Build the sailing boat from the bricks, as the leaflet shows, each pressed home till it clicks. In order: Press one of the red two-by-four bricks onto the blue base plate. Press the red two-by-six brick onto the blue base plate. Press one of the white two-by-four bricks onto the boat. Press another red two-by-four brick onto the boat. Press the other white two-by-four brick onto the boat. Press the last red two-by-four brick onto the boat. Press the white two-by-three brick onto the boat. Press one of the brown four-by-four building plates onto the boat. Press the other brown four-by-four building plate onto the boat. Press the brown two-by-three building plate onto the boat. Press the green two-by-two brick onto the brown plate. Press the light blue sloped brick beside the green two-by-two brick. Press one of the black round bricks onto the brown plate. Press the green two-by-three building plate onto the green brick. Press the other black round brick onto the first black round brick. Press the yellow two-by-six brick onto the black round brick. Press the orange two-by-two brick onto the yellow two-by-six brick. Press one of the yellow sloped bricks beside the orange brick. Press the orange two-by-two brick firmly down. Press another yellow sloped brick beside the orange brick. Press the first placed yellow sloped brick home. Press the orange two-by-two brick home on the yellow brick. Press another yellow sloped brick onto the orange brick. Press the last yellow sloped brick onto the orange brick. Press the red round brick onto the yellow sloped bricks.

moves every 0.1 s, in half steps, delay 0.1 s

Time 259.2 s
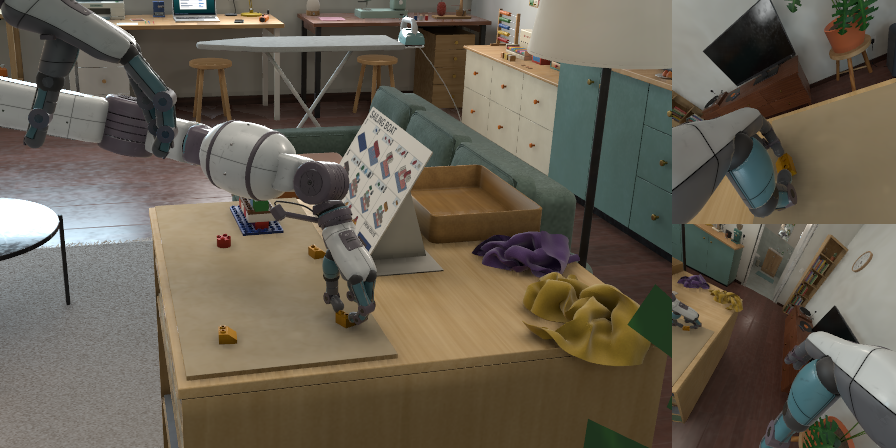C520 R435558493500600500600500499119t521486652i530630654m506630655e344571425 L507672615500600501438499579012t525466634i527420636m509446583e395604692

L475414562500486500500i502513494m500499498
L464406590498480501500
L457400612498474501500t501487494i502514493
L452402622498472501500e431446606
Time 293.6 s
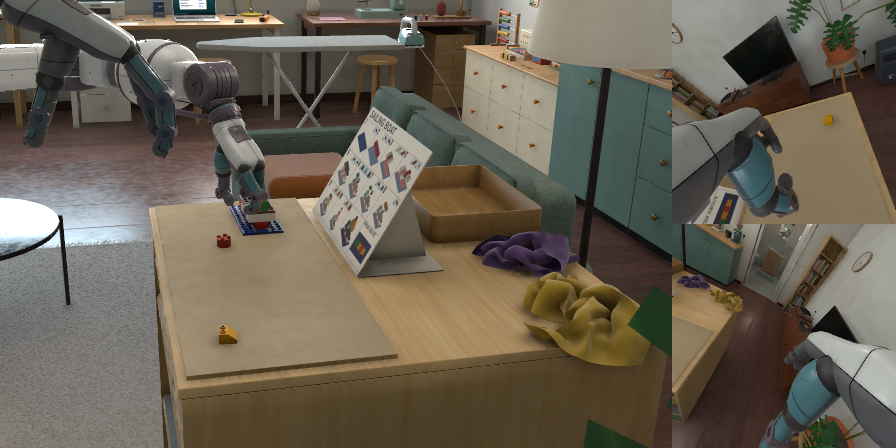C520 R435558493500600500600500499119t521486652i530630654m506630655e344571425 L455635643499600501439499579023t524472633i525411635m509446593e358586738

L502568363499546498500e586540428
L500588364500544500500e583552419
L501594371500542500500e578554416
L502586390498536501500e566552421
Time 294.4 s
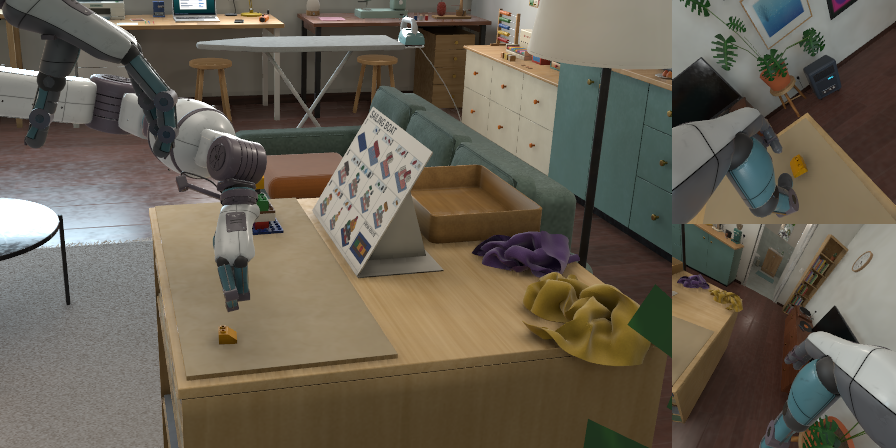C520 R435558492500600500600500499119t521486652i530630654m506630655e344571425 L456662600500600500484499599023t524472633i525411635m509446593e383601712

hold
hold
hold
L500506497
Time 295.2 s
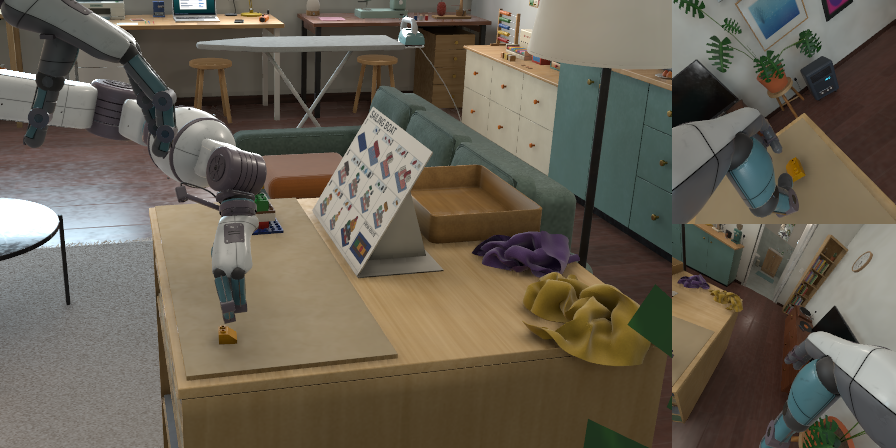C520 R435558493500600500600500499119t521486652i530630654m506630655e344571425 L455667597500600500485500599023t524472633i525411635m509446593e383604710

L498546494
L499532498
L500520500
hold
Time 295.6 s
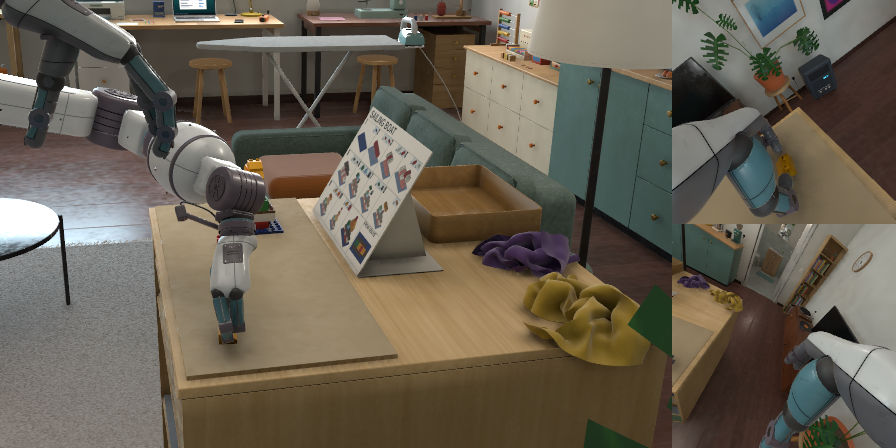C520 R435558493500600500600500499119t521486652i530630654m506630655e344571425 L454674597500600500486500599023t524472633i525411635m509446593e383607709

L500502500
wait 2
Lt500497500i501504500
Lt500493500i501507500
Lt500490500i501510500
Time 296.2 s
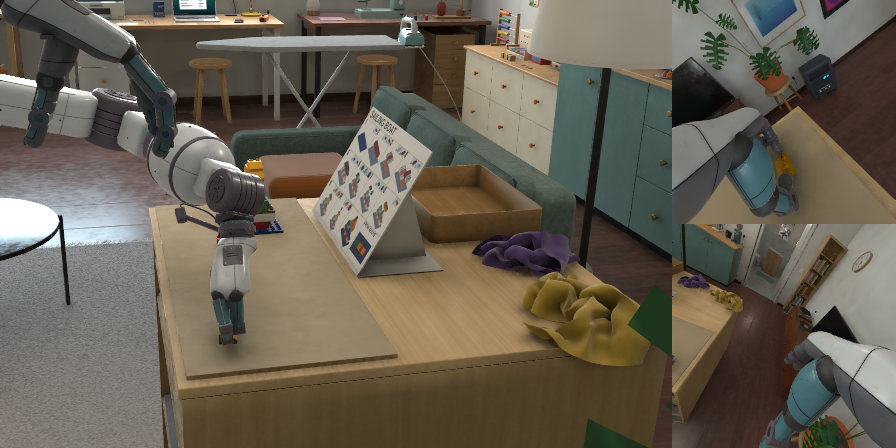C520 R435558493500600500600500499119t521486652i530630654m506630655e344571425 L454674597500600500486500599020t524470633i525414635m509446593e383607709

Lt500491500i501505500
Lt500502500i500500499
Lt500499498i501505497m500500498
Lt501494496i502511495m500501496
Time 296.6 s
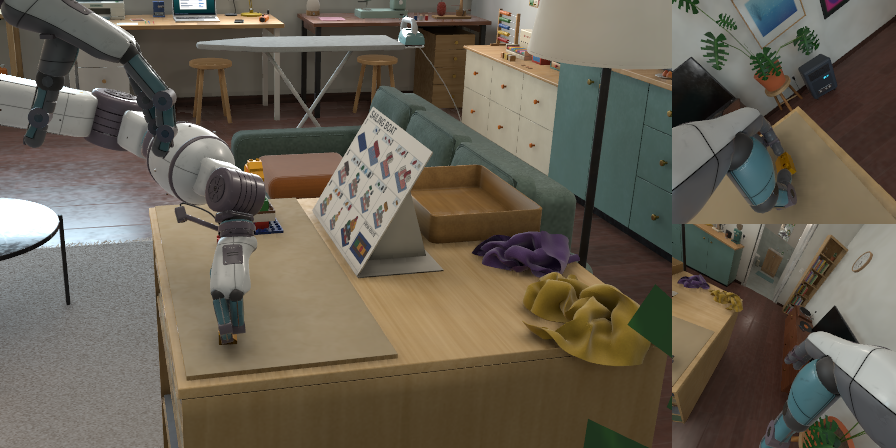C520 R435558493500600500600500499119t521486652i530630654m506630655e344571425 L454674597500600500486500599014t524466634i526418635m509446593e383607709

Lt501488494i502514494
Lt501488495m500500496
Lt501486494i502515494m500500496
L500498500m500500496e501492502
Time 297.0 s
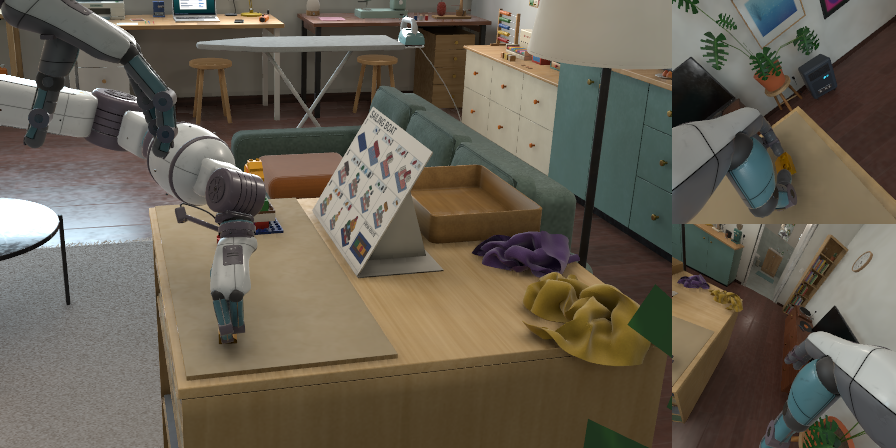C520 R435558493500600500600500499119t521486652i530630654m506630655e344571425 L454674597500600500486500599013t525466633i526420635m509446588e383607709

L500492500m500500496
L501476510500496500500m500500496
L498452525500492500500
L498426552500484500500t501486494m500500497
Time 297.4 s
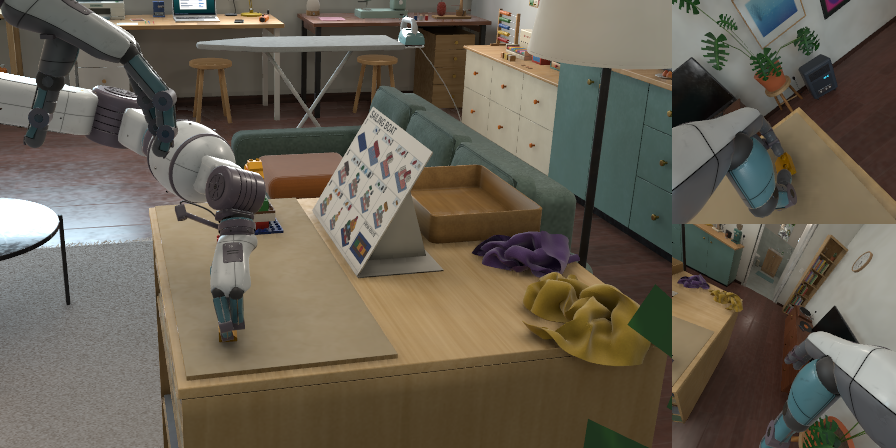C520 R435558492500600500600500499119t521486652i530630654m506630655e344571425 L455671598500600500484500599012t524466633i526420635m509446583e382604712

L497408582500476500500e456446571
L497402612500468500500m500499498e438440584
L496400629498462501500e422440590
L495400637498458501500m500498498e414444586
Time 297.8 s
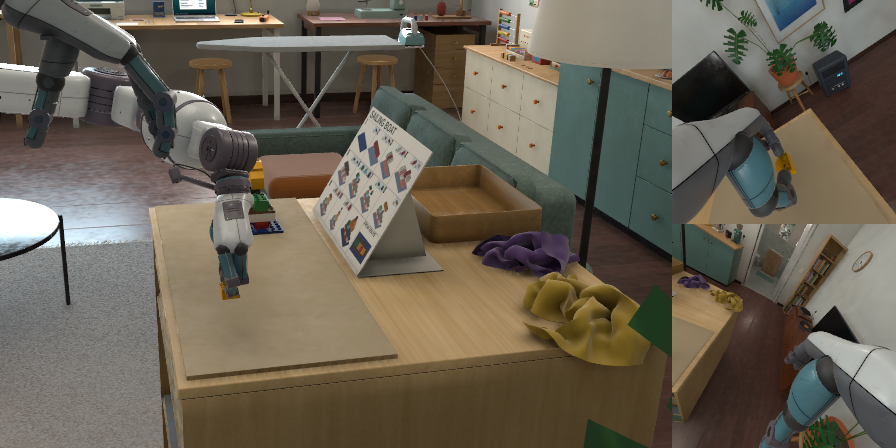C520 R435558493500600500600500499119t521486652i530630654m506630655e344571425 L454653615500600500467500594013t524466633i526420635m509446580e370593727

L497404639498458501500e413446579
L497418639501458502500e412456569
L498436637501460502500e412462561
L497460639500460500500e411470554
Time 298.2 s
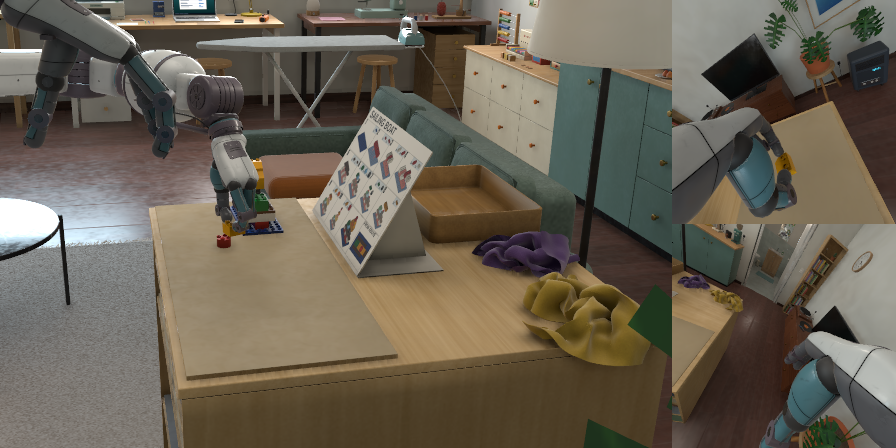C520 R435558493500600500600500499119t521486652i530630654m506630655e344571425 L453635643500600500441500581013t524466633i526420635m509444578e352584741

L497482639500458500500e412480548
L495494640500458500500e418482540
L497500639501458502500e420484536
L497500639500458500500e423484530
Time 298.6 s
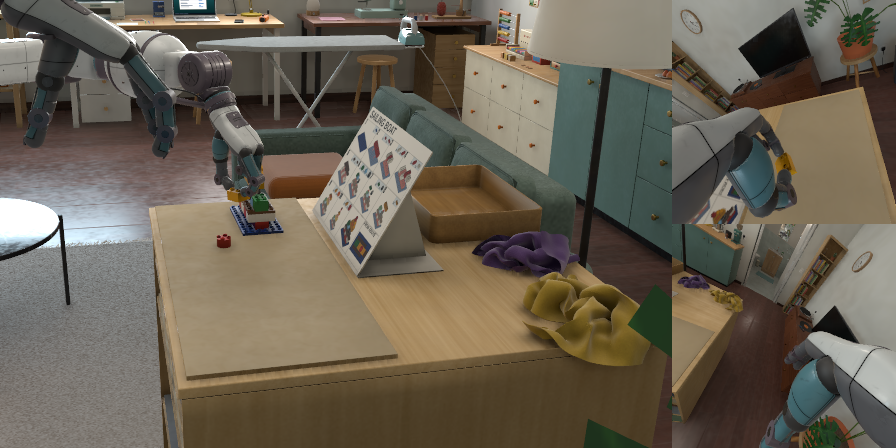C520 R435558493500600500600500499119t521486652i530630654m506630655e344571425 L453631671500600499420501561013t524466633i526420635m509444578e335580750

L495500637500458500500
L494500638500458500500
L494502638503458500500
L497498639502458499500
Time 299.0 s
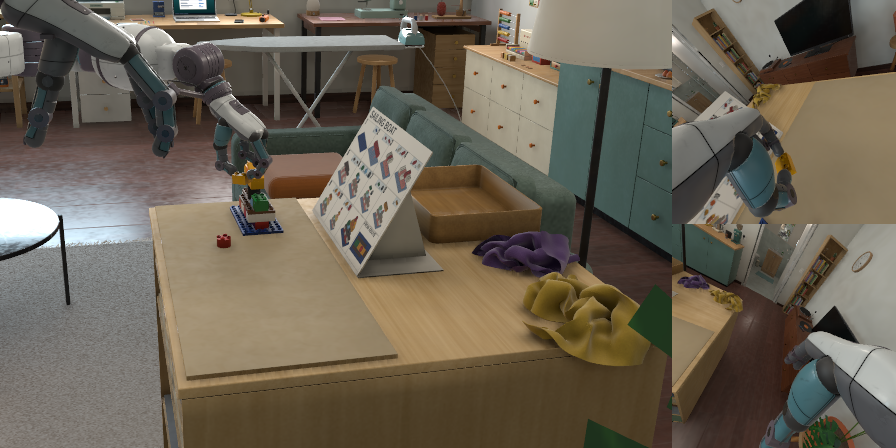C520 R435558493500600500600500499119t521486652i530630654m506630655e344571425 L452632698500600498406501535013t524466633i526420635m509444578e321578755

L497500639502460499500
L497500639500460500500
L495502637503458500500
L495504637503458500500
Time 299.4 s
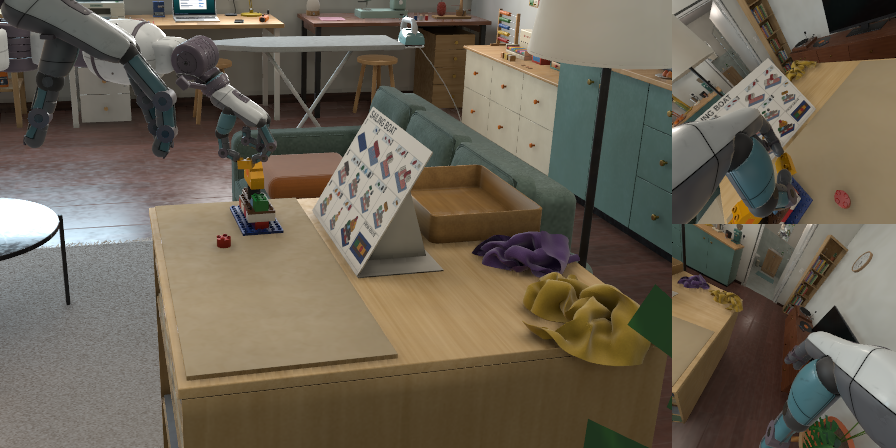C520 R435558493500600500600500499119t521486652i530630654m506630655e344571425 L451631726500600498400500507013t524466633i526420635m509444578e313576757

L495506634502460499500
L496508620502464499500
L496512599503468500500
L500510569503478500500
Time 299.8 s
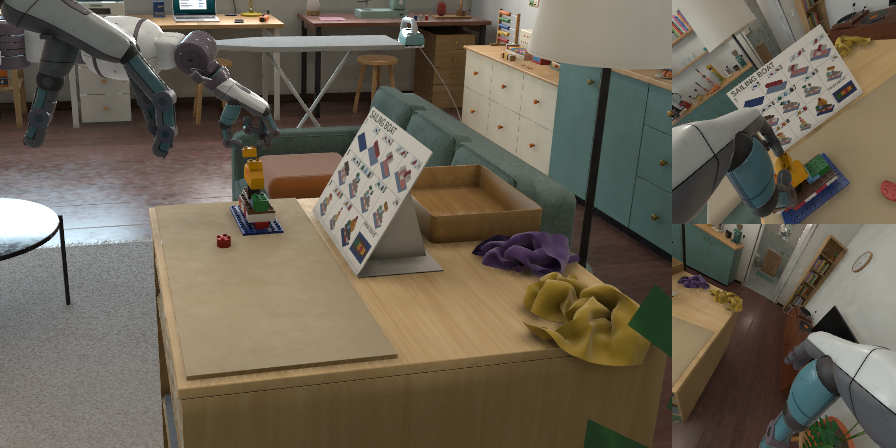C520 R435558493500600500600500499119t521486652i530630654m506630655e344571425 L450633751501600498402500480013t524466633i526420635m509444578e309576757

L500504540502488499500
L500502516502494499500
hold
hold
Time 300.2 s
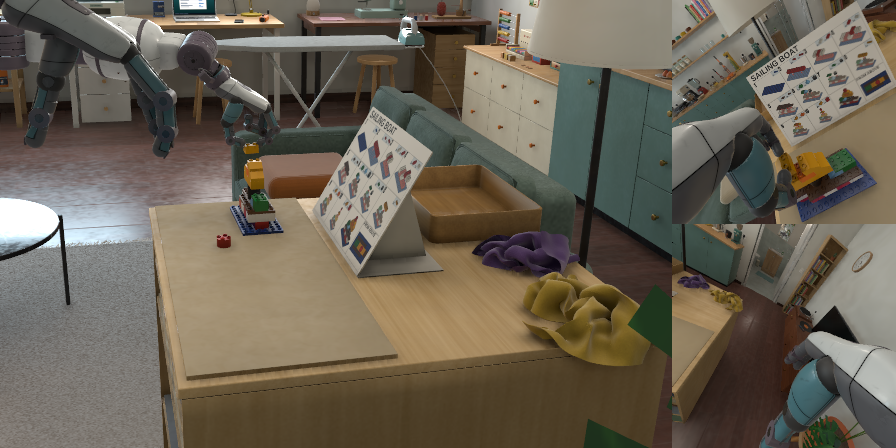C520 R435558493500600500600500499119t521486652i530630654m506630655e344571425 L450634759501600498404501472013t524466633i526420635m509444578e309576757

L502500499
hold
hold
hold
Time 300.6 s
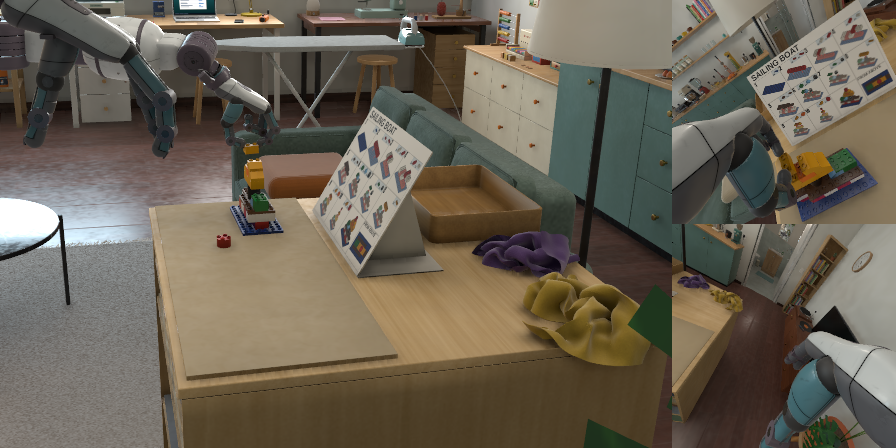C520 R435558493500600500600500499119t521486652i530630654m506630655e344571425 L450634759501600499404501472013t524466633i526420635m509444578e309576757

L503506500500502503500
L506514500
L506526500498500504500
L504530502
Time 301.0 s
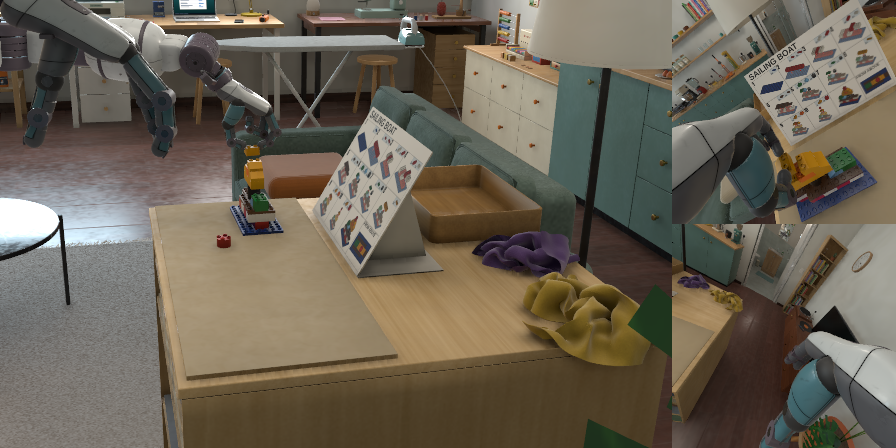C520 R435558493500600500600500499119t521486652i530630654m506630655e344571425 L451636759499600498404499473013t524466633i526420635m509444578e311577757

L503528497498500501500
L502522496
L502516496
L500510497
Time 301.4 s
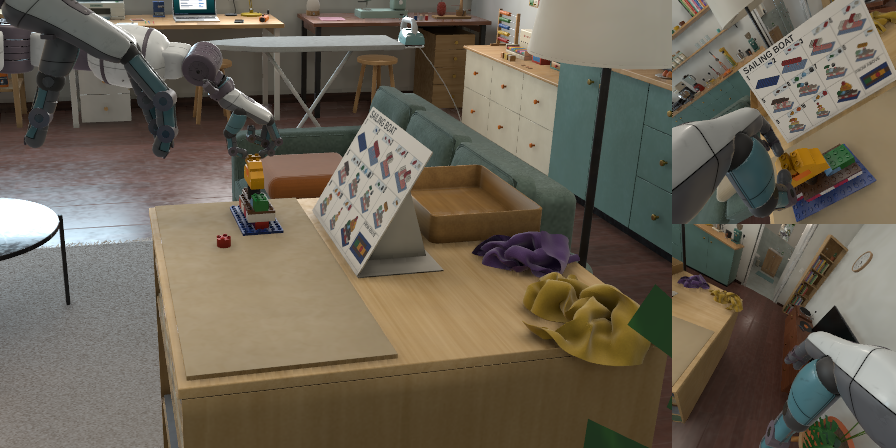C520 R435558493500600500600500499119t521486652i530630654m506630655e344571425 L452641759499600498404498472013t524466633i526420635m509444578e312577757

hold
hold
hold
hold
hold
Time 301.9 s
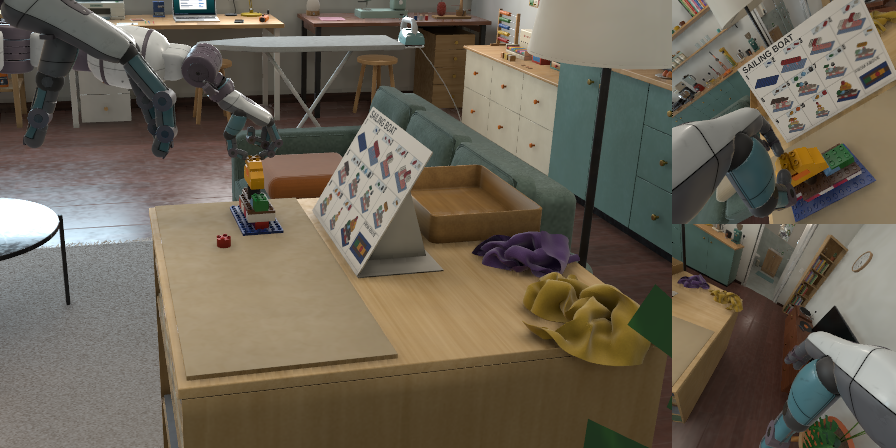C520 R435558493500600500600500499119t521486652i530630654m506630655e344571425 L452641758499600498404498472013t524466633i526420636m509444578e312577757

L500504497500502500500
L502502496
hold
hold
hold
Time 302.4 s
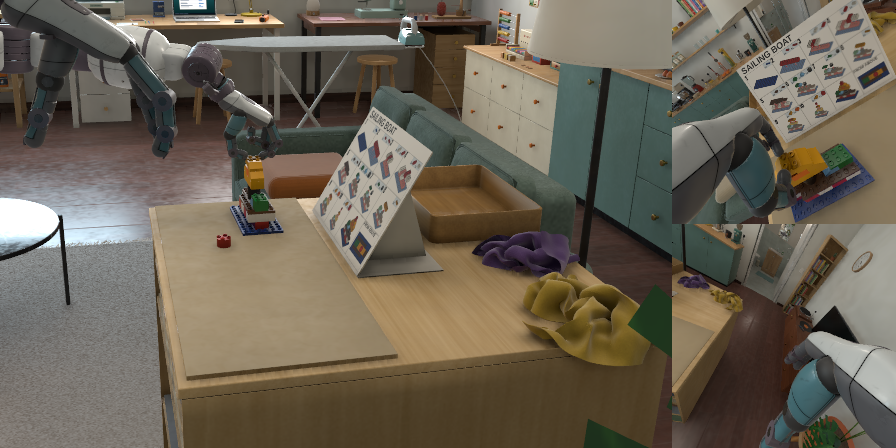C520 R435558493500600500600500499119t521486652i530630654m506630655e344571425 L452641758499600498404498473013t524466633i526420636m509444578e312578757

L499502498
L496502498
L496504498
L499506498
L502508499
L500514500
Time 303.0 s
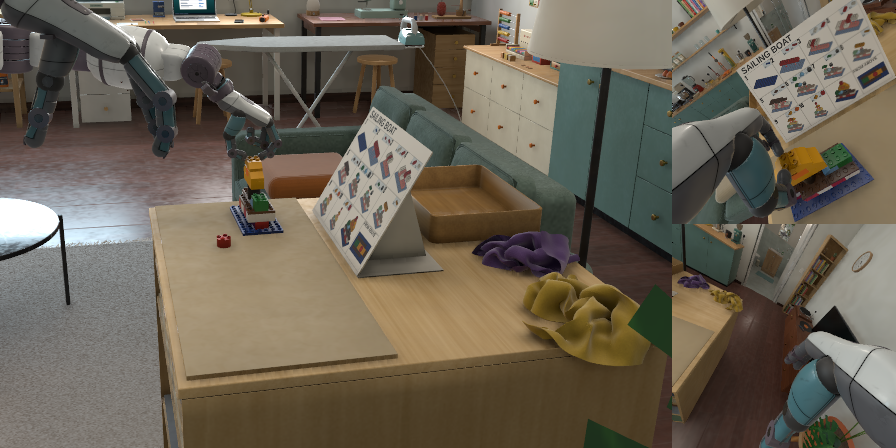C520 R435558493500600500600500499119t521486652i530630654m506630655e344571425 L451642758499600498404498473013t524466633i526420635m509444578e312577757

L498520501
L498526501
L498524501
L498524501
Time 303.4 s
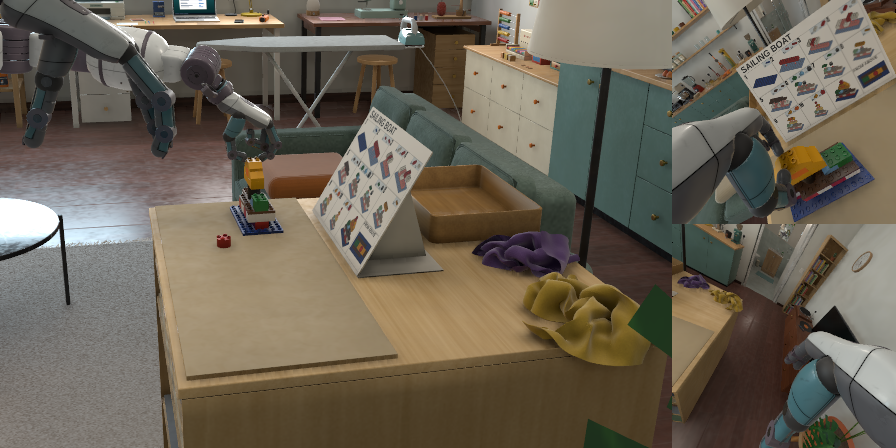C520 R434558492500600500600500499119t521486652i530630654m506630655e344571425 L451643758499600498404499473013t524466633i526419635m509444578e312578757

L500522500
L500514500
L502508499
hold
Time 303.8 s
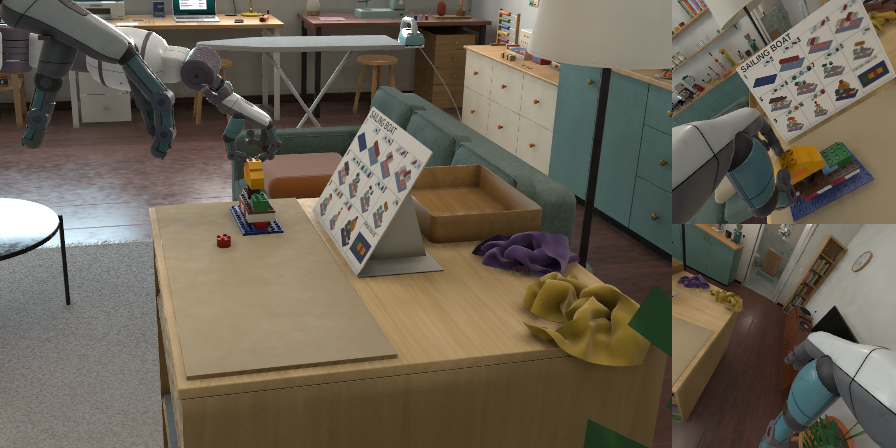C520 R434558492500600500600500499119t521486652i530630654m506630655e344571425 L451643758499600498404499473013t524465632i526419635m509444578e312578757

L500508500
L500508500
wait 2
L500506500t501493498i502509497
L500504500t500500499i500501500
Lt500501500i500499500
L500502500t500501500
L500496500t500501500i500499500
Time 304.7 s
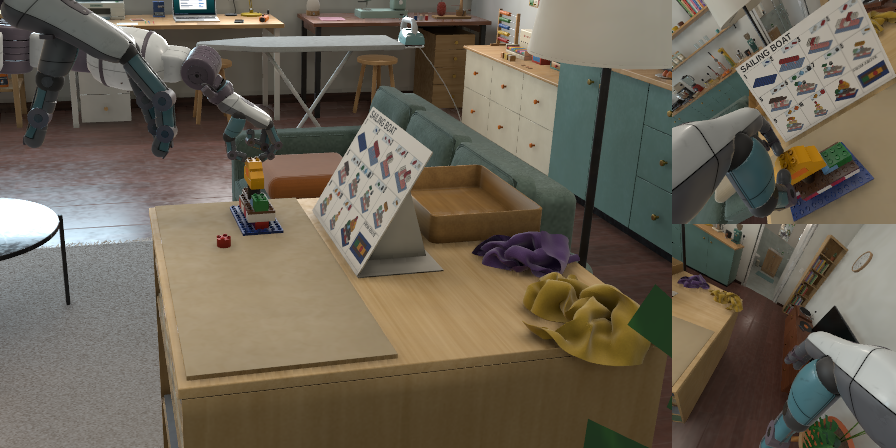C520 R435558493500600500600500499119t521486652i530630654m506630655e344571425 L451643758499600497404498473014t524466632i526418635m509444578e312578757

L500488500t500502500i500499500
L500470500t500506500i499495500m500500501
L499454498t500505501i499494500m500501506
L498450491500498500500t500503501m500501507
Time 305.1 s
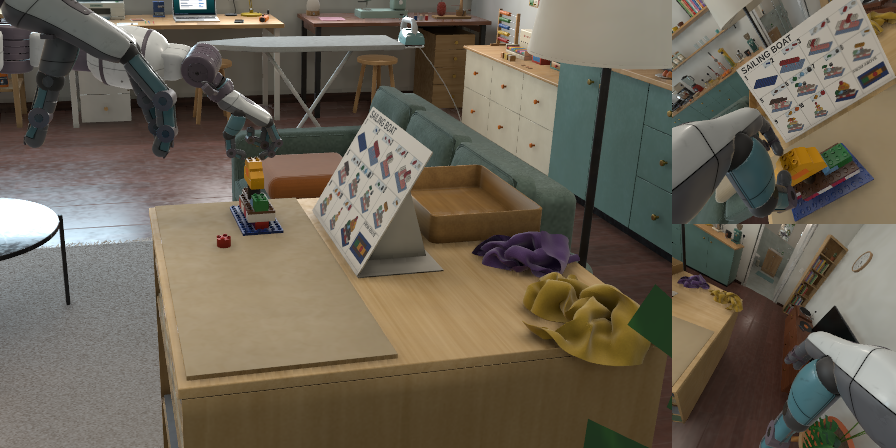C520 R435558493500600500600500499119t521486652i530630654m506630655e344571425 L451639758499600498404498473020t524470632i525415636m509444579e311577757

L494460481500496500500m500500507
L489476457500490500500m500500507
L482490434500486500500m500500506
L476500409503480500500m500501505
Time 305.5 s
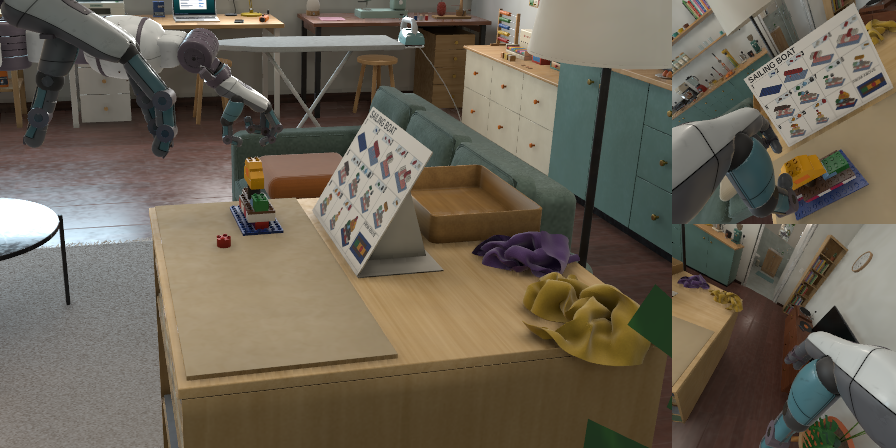C520 R435558493500600500600500499119t521486652i530630654m506630655e344571425 L449632752499600497405499469023t524472633i525411636m509445589e309576757

L472504395503478500500
L469520386503476500500
L469538386500476500500
L471564388500476500500
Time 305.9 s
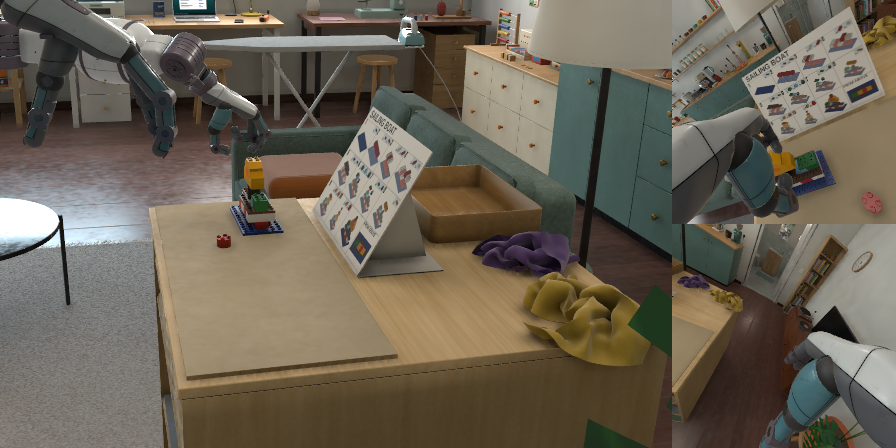C520 R435558492500600500600500499119t521486652i530630654m506630655e344571425 L443634732500600499411500454023t524472633i525411636m509446592e310577757

L470582393501478502500
L473596409501480502500e545524490
L481596426501484502500e542528490
L489584454e532526491
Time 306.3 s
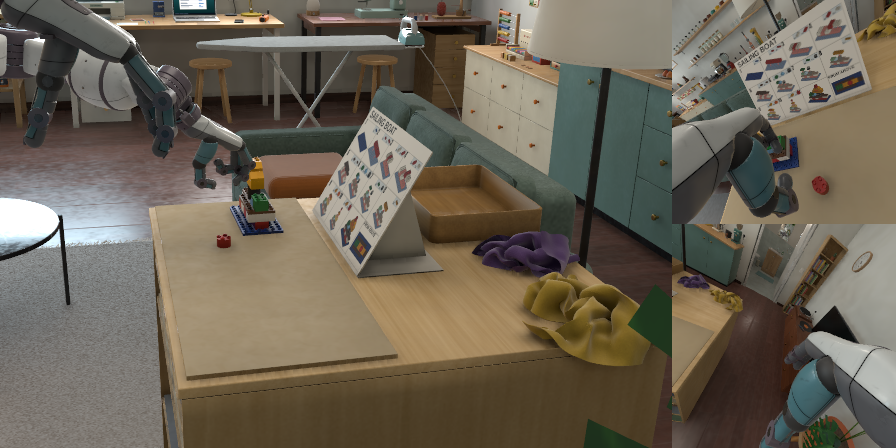C520 R435558493500600500600500499119t521486652i530630654m506630655e344571425 L438650712501600500419500441023t524472633i525411636m509446592e317581756

L492572475500496503500e519524494
L496548493e509514498
L499524498e504506499
L500508500
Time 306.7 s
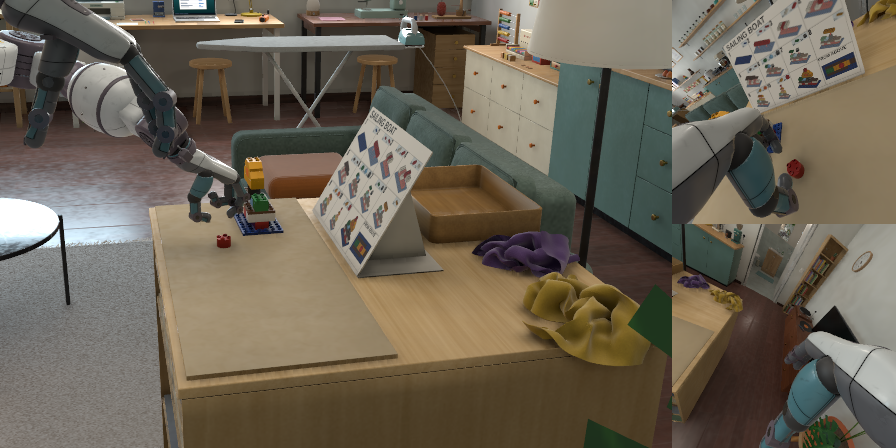C520 R435558493500600500600500499119t521486652i530630654m506630655e344571425 L437663707500600500421500439023t524472633i525411636m509446592e320585754

hold
hold
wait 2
L503504503
L505510503
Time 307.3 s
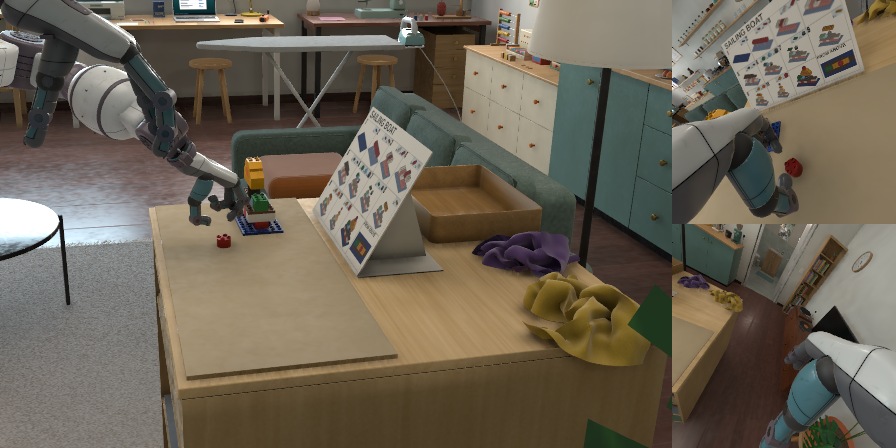C520 R435558493500600500600500499119t521486652i530630654m506630655e344571425 L437663707500600500421500439023t524472633i525411636m509446592e320585754

L511526506502502499500
L515538508
L511546506499502498500
L507544502
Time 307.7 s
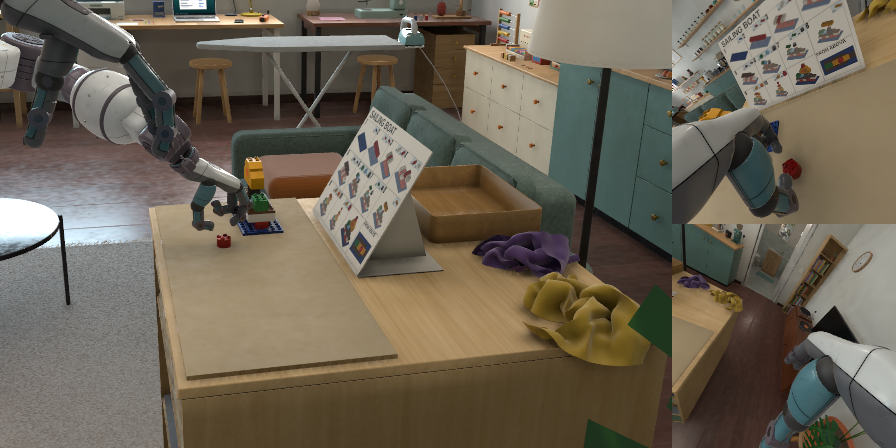C520 R435558493500600500600500499119t521486652i530630654m506630655e344571425 L439669708500600501420500440023t524472633i525411636m509446592e322587754

L501532502
L500520500
hold
hold
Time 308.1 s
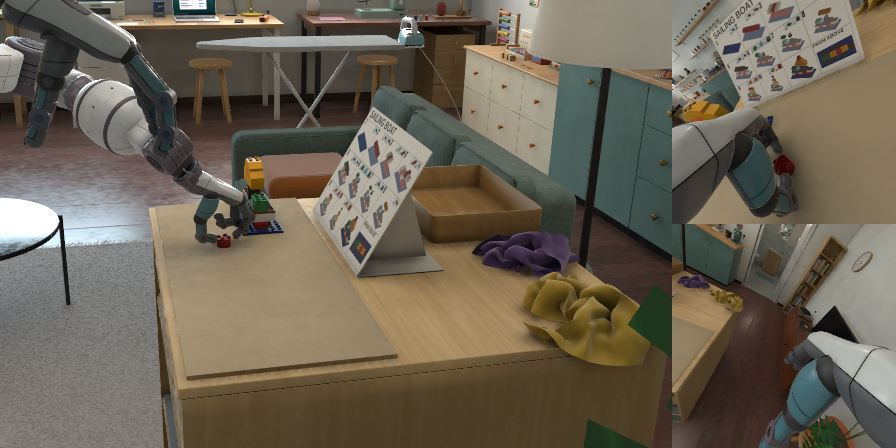C520 R435558493500600500600500499119t521486652i530630654m506630655e344571425 L439675709500600500420500440023t524472633i525411636m509446592e323589753

hold
Lt500498500i500502500
Lt500495500i501506500
Lt500491500i501509500
Lt500490500i501510500
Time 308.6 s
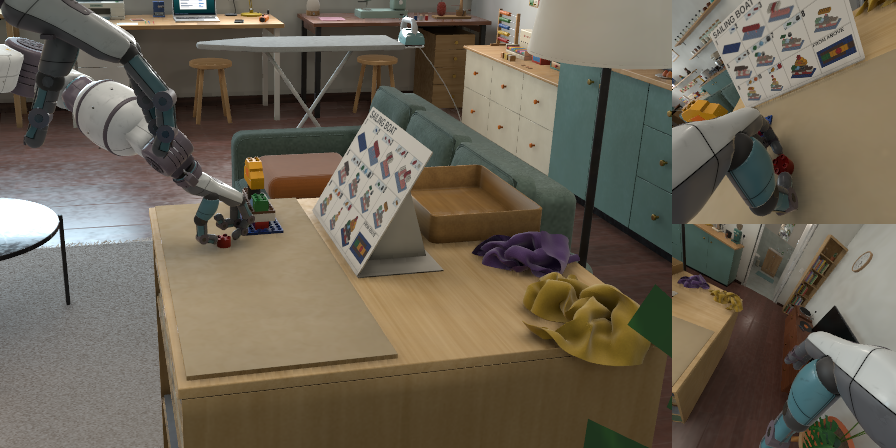C520 R435558493500600500600500499119t521486652i530630654m506630655e344571425 L439675709500600500420500440015t524467633i526417636m509446592e323589753

Lt500492500i501505500
Lt501500498i501505497m500500499
Lt501495496i502510494m500500496
Lt502490494i503515492
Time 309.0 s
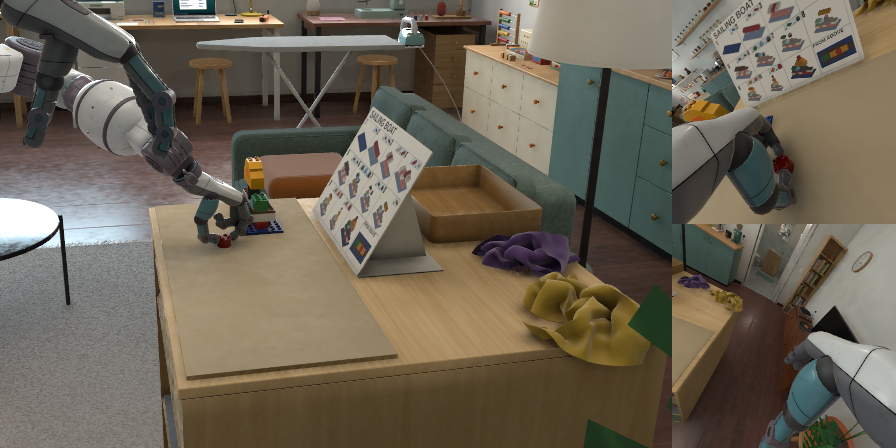C520 R435558493500600500600500499119t521486652i530630654m506630655e344571425 L439675709500600500420500440013t524467633i526420635m509446591e323589753

Lt501488495i502512495m500500496
Lt501485494i503515494m500500496
L500500500i502515494m500500496
L500494500m500500496
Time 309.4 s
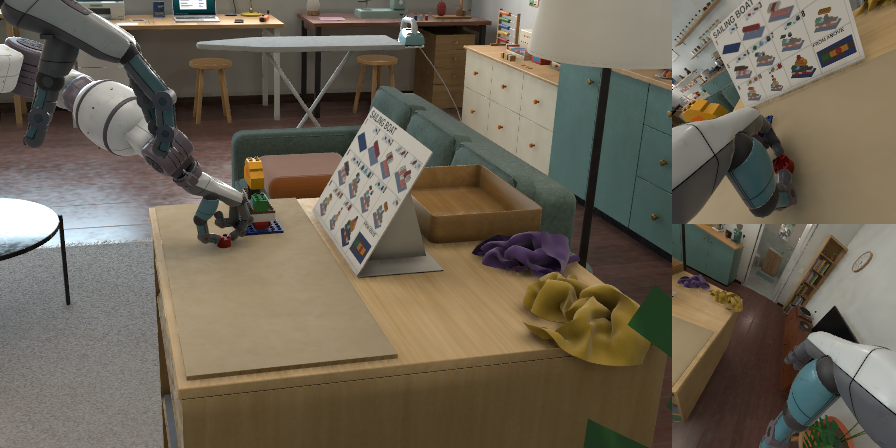C520 R435558493500600500600500499119t521486652i530630654m506630655e344571425 L439675709500600500420500440012t525466633i527420635m509446585e323589753

L500486500m500500496
L500462500t500490496i502512495m500500496
L501440502t500494498i501508497m500500496
L502416509500502500500t500494497m500499497
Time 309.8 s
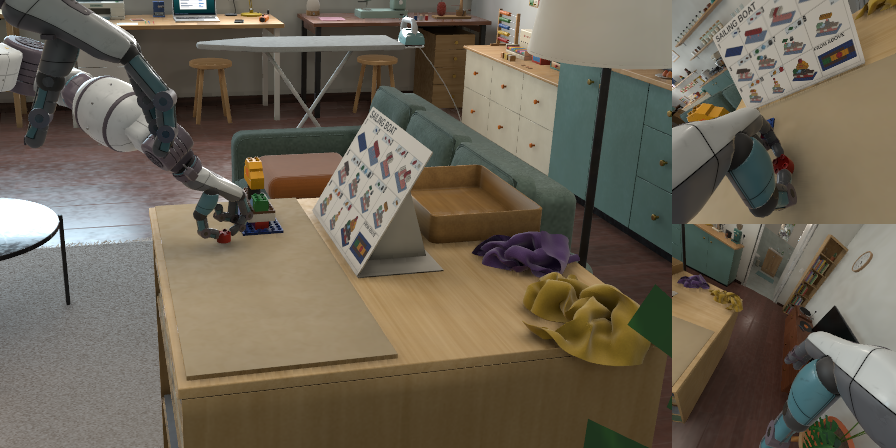C520 R435558493500600500600500499119t521486652i530630654m506630655e344571425 L439668709501600500420500440012t524466633i526420636m509446580e321587754

L506408522500506500500
L512400550500512500500t501493497i502509496m500499499
L522400579500518500500t501492497i502510496
L528404608500524500500t500491496i502511495
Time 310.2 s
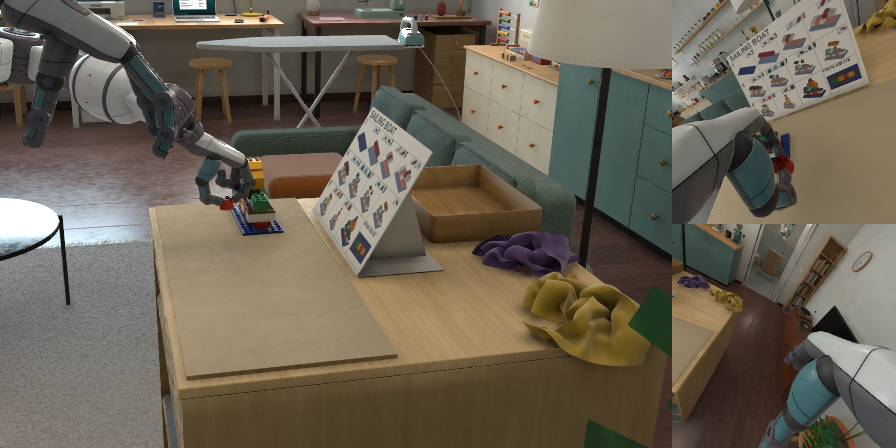C520 R435558492500600500600500499119t521486652i530630654m506630655e344571425 L442649717501600500416501446013t525466633i526420636m509444578e315581756

L533412623499528498500t500489496i502512495
L534432630499528498500t500488495i502514494
L534454624499528498500t501486494i502515493
L528480608499524498500
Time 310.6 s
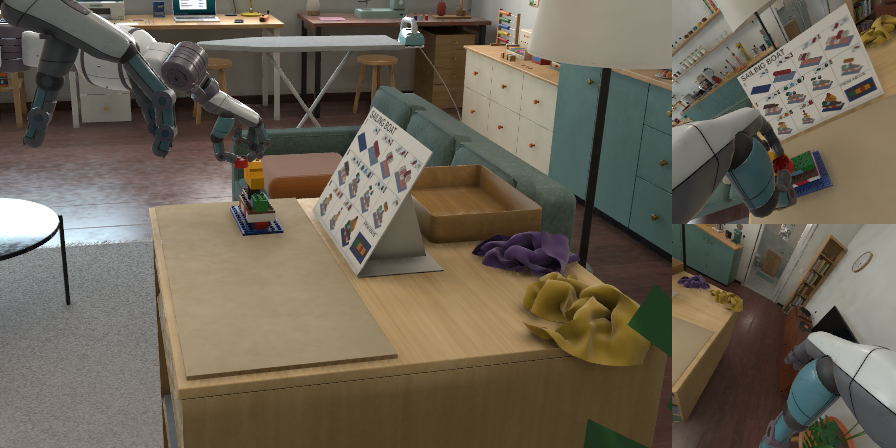C520 R434558493500600500600500499119t521486652i530630654m506630655e344571425 L448635742501600499407500463013t524466633i526420636m509444578e310577757

L524492585500520497500
L515500553500512497500
L505500527
L501500510
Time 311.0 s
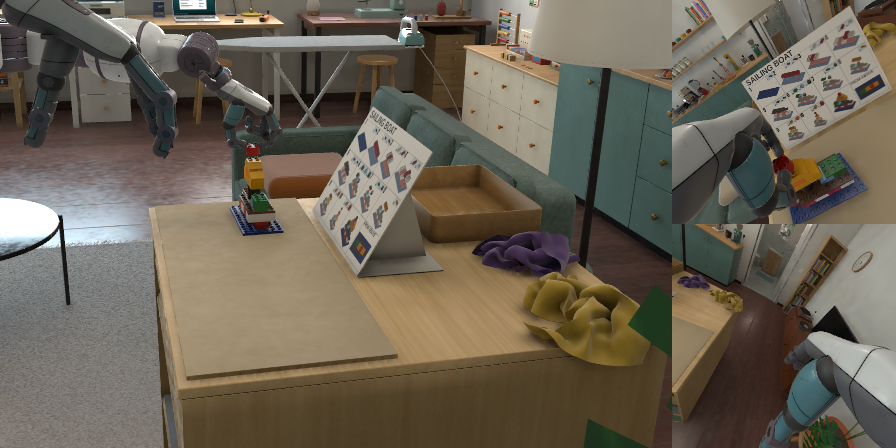C520 R435558493500600500600500499119t521486652i530630654m506630655e344571425 L452634754502600498404501473013t524466633i526420636m509444578e311577757

L500500503502500499500
hold
hold
hold
L502504499
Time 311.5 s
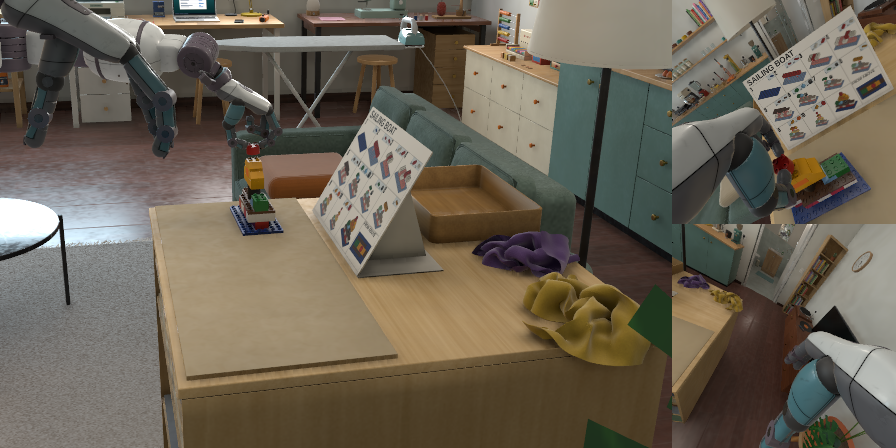C520 R435558493500600500600500499119t521486652i530630654m506630655e344571425 L452634755502600499404502473013t524466633i526420636m509444578e310577757

L502508499501500502500
L504514499
L503514500
L503514500
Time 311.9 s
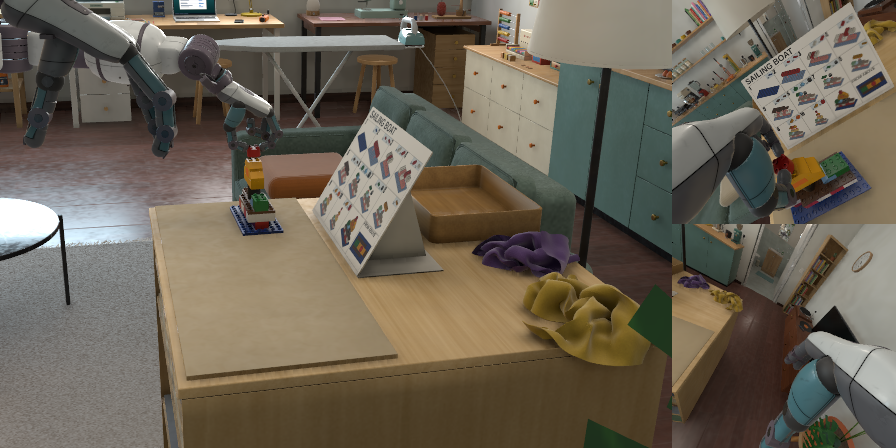C520 R435558493500600500600500499119t521486652i530630654m506630655e344571425 L453636754502600500404501473013t524466633i526420636m509444578e311578757

L500510500
hold
hold
hold
